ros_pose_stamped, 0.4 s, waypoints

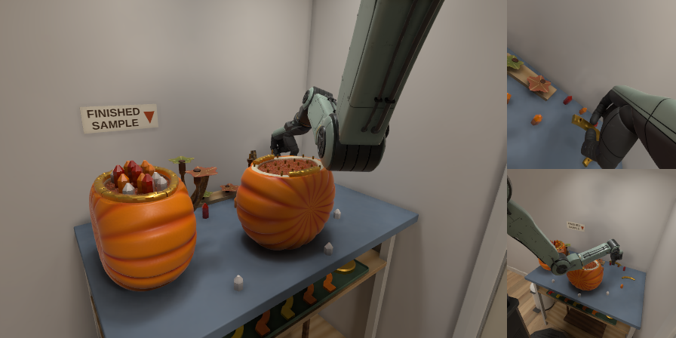R 563 -436 126, 6 -13 -99, 97 -23 9, 3, tips 23 39 128, 24 69 131, 8 54 76, -14 51 68. Base. Camera -7 336 414, 64 -70 -31, -73 -68 2
pose: {position: {x: 0.5625, y: -0.4361, z: 0.1257}, orientation: {x: 0.783, y: 0.617, z: -0.016, w: 0.068}}
gripper: {position: 0.0032}
thumb: {thumb_x: 0.0225, thumb_y: 0.0390, thumb_z: 0.1282}
index: {index_x: 0.0243, index_y: 0.0689, index_z: 0.1308}
middle: {middle_x: 0.0083, middle_y: 0.0536, middle_z: 0.0759}
ring: {ring_x: -0.0137, ring_y: 0.0513, ring_z: 0.0677}
base: {forward: 0.0000, left: 0.0000, turn_left: 0.000}

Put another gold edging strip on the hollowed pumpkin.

pose: {position: {x: 0.4984, y: -0.3836, z: 0.1957}, orientation: {x: 0.873, y: 0.483, z: -0.029, w: 0.061}}
gripper: {position: 0.0000}
thumb: {thumb_x: 0.0234, thumb_y: 0.0454, thumb_z: 0.1259}
index: {index_x: 0.0254, index_y: 0.0623, index_z: 0.1278}
middle: {middle_x: 0.0083, middle_y: 0.0534, middle_z: 0.0762}
ring: {ring_x: -0.0137, ring_y: 0.0513, ring_z: 0.0676}
